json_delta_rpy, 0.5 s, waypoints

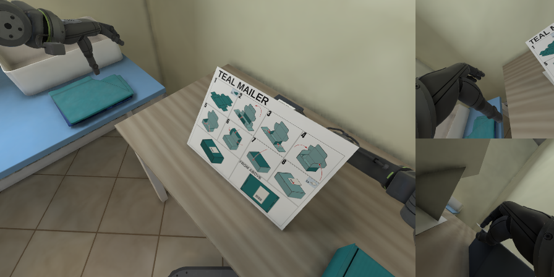R 619 -256 875, 56 59 -59, 40 43 81, 5, tips 13 26 104, 14 50 106, 5 37 62, -8 34 56, -17 33 50. L 594 249 1142, 30 -17 -94, -82 47 -34, 81, tips 13 11 103, 18 -88 105, 4 -89 105, -11 -90 102, -23 -88 86. Base. Head 0 52. Camera 129 0 1401, 61 0 -79, 0 -100 0

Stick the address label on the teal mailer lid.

{"right": {"position": {"x": 0.0, "y": -0.1, "z": -0.1}, "grip": 0.00, "thumb": {"thumb_x": 0.1, "thumb_y": 8.5, "thumb_z": 0.0}, "index": {"index_x": 0.0, "index_y": -1.0, "index_z": -1.0}, "middle": {"middle_x": -0.1, "middle_y": 0.1, "middle_z": -0.6}, "ring": {"ring_x": 0.0, "ring_y": 0.0, "ring_z": 0.1}, "little": {"little_x": 0.3, "little_y": 0.0, "little_z": 0.6}}, "left": {"position": {"x": 0.2, "y": 0.0, "z": -0.1}, "rotation": {"roll": -0.1, "pitch": 0.0, "yaw": 0.0}, "thumb": {"thumb_x": 0.7, "thumb_y": -0.6, "thumb_z": 0.2}, "index": {"index_x": 0.3, "index_y": -1.1, "index_z": -0.6}, "middle": {"middle_x": -0.1, "middle_y": 0.0, "middle_z": 0.0}, "ring": {"ring_x": 0.1, "ring_y": 0.2, "ring_z": -0.3}, "little": {"little_x": 0.4, "little_y": -0.1, "little_z": 0.0}}, "base": {"forward": -0.1, "left": 0.0, "turn_left": 0.0}}
